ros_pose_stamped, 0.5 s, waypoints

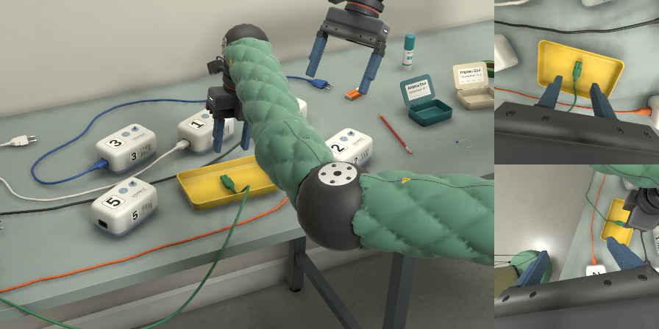R 743 -145 262, 14 55 -82, 97 -26 0, 100. L 937 -101 98, 11 10 -99, -71 -69 -15, 49. Camera 439 1069 927, 30 -77 -57, -93 -37 0
right_pose: {position: {x: 0.7427, y: -0.1445, z: 0.2621}, orientation: {x: -0.757, y: -0.582, z: -0.236, w: 0.182}}
right_gripper: {position: 0.1000}
left_pose: {position: {x: 0.9368, y: -0.1013, z: 0.0981}, orientation: {x: -0.920, y: 0.386, z: -0.029, w: 0.069}}
left_gripper: {position: 0.0490}

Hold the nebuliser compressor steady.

right_pose: {position: {x: 0.7428, y: -0.1448, z: 0.2621}, orientation: {x: -0.757, y: -0.582, z: -0.236, w: 0.182}}
left_pose: {position: {x: 0.9348, y: -0.0923, z: 0.0552}, orientation: {x: -0.922, y: 0.381, z: -0.028, w: 0.069}}
left_gripper: {position: 0.0467}
